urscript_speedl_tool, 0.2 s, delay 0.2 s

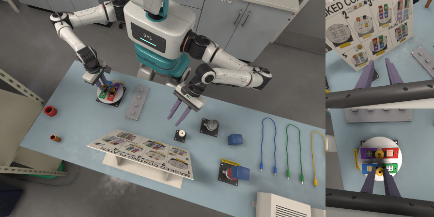R -303 831 495, 0 100 0, -44 0 -90, 24. L 83 719 258, -39 82 -43, -74 0 67, 36. Base. Camera 910, 4 92 40, 100 -4 0

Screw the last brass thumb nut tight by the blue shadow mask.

speedl(in_tool([0.004, 0.001, 0.001, 0.00, -0.02, 1.36]), a=5) # right
rq_move(254) # right
speedl(in_tool([0.000, 0.000, 0.000, 0.00, 0.00, 0.00]), a=5) # left
rq_move(183) # left
set_base([0.000, 0.000, 0.00])
